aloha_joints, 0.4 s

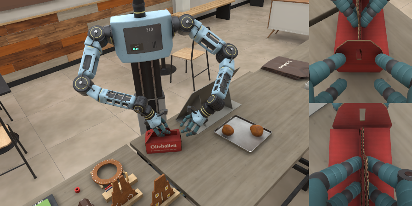R joints 45 27 -87 94 56 -47 74, 380 42 99, 6 50 -87, 99 -13 -1, 0, tips 19 -4 130, 19 9 131, -19 8 131, -19 -6 131. L joints 31 52 -65 87 107 -53 1, 394 147 109, -9 -70 -71, -99 13 0, 35, tips 18 25 131, 19 -26 131, -19 -26 131, -19 26 131. Torso joints 935. Base. Camera 1357 -57 939, -83 5 -55, 13 99 -10
[0.541, 0.907, -1.135, 1.527, 1.862, -0.932, 0.010, 0.31, 0.018, 0.025, 0.131, 0.019, -0.026, 0.131, -0.019, -0.026, 0.131, -0.019, 0.026, 0.131, 0.778, 0.476, -1.514, 1.646, 0.975, -0.822, 1.300, 0.00, 0.019, -0.004, 0.130, 0.019, 0.009, 0.131, -0.019, 0.008, 0.131, -0.019, -0.006, 0.131, 0.935, 0.000, 0.000, 0.000]

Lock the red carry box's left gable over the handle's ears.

[0.572, 0.884, -1.182, 1.580, 1.763, -0.893, 0.137, 0.31, 0.018, 0.026, 0.131, 0.019, -0.026, 0.131, -0.019, -0.025, 0.131, -0.019, 0.026, 0.131, 0.777, 0.476, -1.514, 1.646, 0.974, -0.821, 1.300, 0.00, 0.018, 0.007, 0.125, 0.019, -0.008, 0.122, -0.019, -0.010, 0.121, -0.019, 0.012, 0.121, 0.935, 0.000, 0.000, 0.000]
